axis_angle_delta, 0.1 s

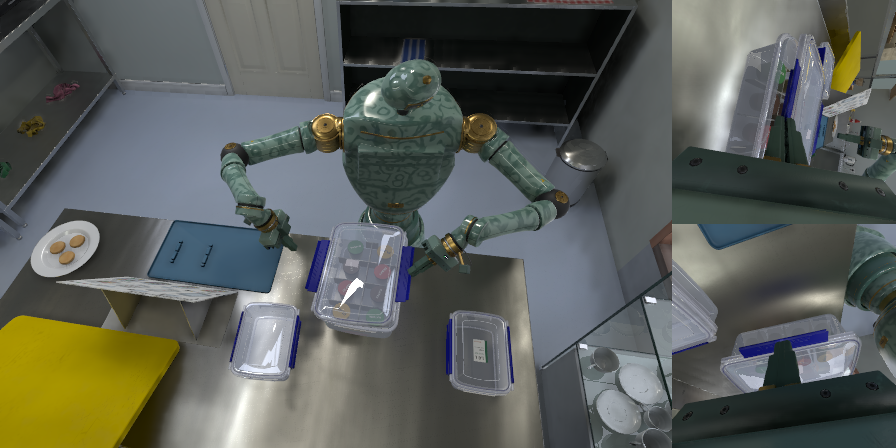R 440 -329 188, 6 42 -90, -99 13 0, 0. L 499 40 164, 35 -75 -56, -9 -62 78, 2. Base. Camera 1055 -81 1204, -57 -10 -82, -7 100 -7

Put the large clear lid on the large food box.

right position: 0.0 0.0 0.0
left position: 0.0 0.3 -1.1; rotation: -0.02 -0.69 -0.72 0.3; gripper: 0.0
base: 0.0 0.0 0.0
